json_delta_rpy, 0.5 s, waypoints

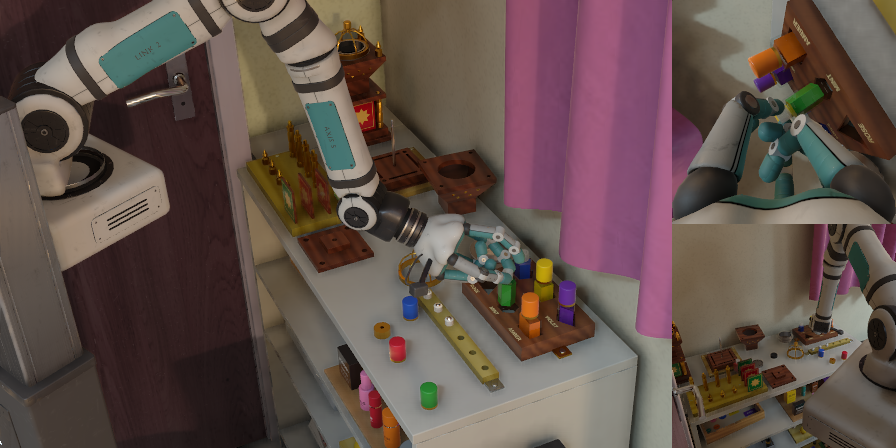R 515 -473 93, 44 -77 -46, 77 59 -25, 14, tips 0 -13 145, -22 7 87, -9 -14 111, -8 13 147, -39 -13 146. Base. Camera -594 -1286 1115, 57 61 -55, 69 -72 -8

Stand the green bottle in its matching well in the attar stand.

{"arm": {"position": {"x": 0.0, "y": -2.8, "z": -8.0}, "rotation": {"roll": 0.6, "pitch": -3.6, "yaw": 4.8}, "grip": 0.00, "thumb": {"thumb_x": 0.0, "thumb_y": 4.7, "thumb_z": -2.3}, "index": {"index_x": 1.4, "index_y": -0.8, "index_z": 6.2}, "middle": {"middle_x": -2.1, "middle_y": -2.3, "middle_z": -6.6}, "ring": {"ring_x": 3.1, "ring_y": -7.1, "ring_z": -3.7}, "little": {"little_x": 0.1, "little_y": 0.0, "little_z": -0.1}}, "base": {"forward": -0.4, "left": -0.1, "turn_left": 0.0}}
